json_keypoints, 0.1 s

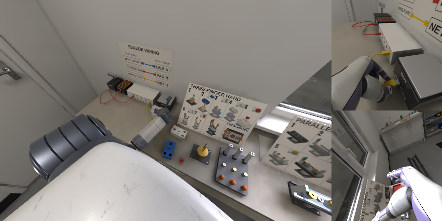R 431 -340 552, 86 -6 -50, -12 -99 -9, 96, tips 15 -12 123, 21 106 124, 4 106 125, -13 107 122, -28 104 102. L 500 410 47, 62 15 -77, 25 -97 2, 2, tips 15 -35 124, 16 -59 125, 6 -45 63, -10 -42 56, -22 -41 51. Base. Head 39 51. Camera 110 48 685, 49 40 -77, 63 -78 0
{"right": {"points": [326.9, -333.7, 612.3, 437.5, -283.1, 557.7, 423.8, -397.8, 546.9], "thumb": [14.9, -12.0, 123.1], "index": [21.1, 105.6, 124.2], "middle": [3.9, 106.3, 125.3], "ring": [-12.6, 106.7, 121.6], "little": [-28.1, 104.4, 102.2]}, "left": {"points": [425.6, 392.5, 139.6, 502.7, 399.5, 47.3, 497.2, 420.7, 46.9], "thumb": [14.8, -34.8, 123.7], "index": [15.8, -58.6, 125.4], "middle": [6.3, -44.9, 63.1], "ring": [-9.8, -42.4, 56.0], "little": [-21.7, -41.3, 50.9]}, "base": [0.0, 0.0, 0.000], "head": [0.677, 0.885]}

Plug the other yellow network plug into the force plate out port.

{"right": {"points": [326.8, -333.7, 612.3, 437.3, -283.1, 557.8, 423.6, -397.7, 546.9]}, "left": {"points": [432.5, 394.1, 140.3, 509.4, 402.7, 48.1, 504.0, 422.0, 47.6], "thumb": [21.2, -74.7, 101.3], "index": [24.4, -19.2, 100.6], "middle": [6.2, -44.9, 63.1], "ring": [-10.7, -42.2, 56.5], "little": [-21.3, -41.3, 50.8]}}
